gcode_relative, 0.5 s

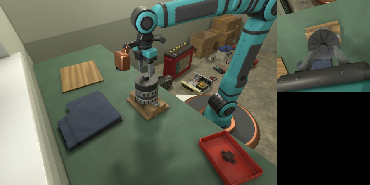R 459 -347 1015, 0 0 -100, 33 94 0, 60. Base. Camera 959 -13 1391, -61 -47 -64, -57 82 -7

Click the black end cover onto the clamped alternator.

G91 G1 X-0.4 Y-0.9 Z48.1
